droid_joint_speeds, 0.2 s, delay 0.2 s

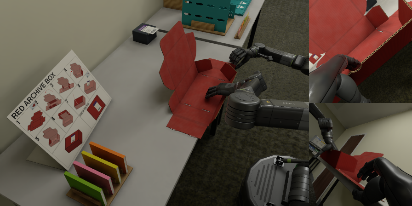R joints 19 39 1 78 137 -74 -92, 497 -279 789, 37 80 -47, 19 43 88, 30, tips 15 25 124, 21 70 125, 4 71 125, -13 73 122, -27 75 109. L joints 104 25 -112 120 34 -76 103, 490 27 785, 18 -2 -98, -98 13 -18, 96, tips 15 13 123, 21 -106 124, 4 -107 125, -12 -107 122, -28 -105 102. Torso joints 176. Base. Camera 327 964 1647, 35 -63 -69, -89 -46 -3

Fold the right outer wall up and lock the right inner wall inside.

[0.11, 0.03, 0.02, 0.11, 0.04, 0.02, 0.22, 0.63, 0.000, 0.000, 0.000, 0.000, 0.000, 0.000, 0.000, 0.000, 0.000, 0.000, 0.000, 0.000, 0.000, 0.000, 0.000, 0.00, 0.00, 0.00, 0.00, 0.00, 0.00, 0.00, 0.00, 0.000, 0.000, 0.000, 0.000, 0.000, 0.000, 0.000, 0.000, 0.000, 0.000, 0.000, 0.000, 0.000, 0.000, 0.000, 0.000, 0.000, 0.000, 0.00]
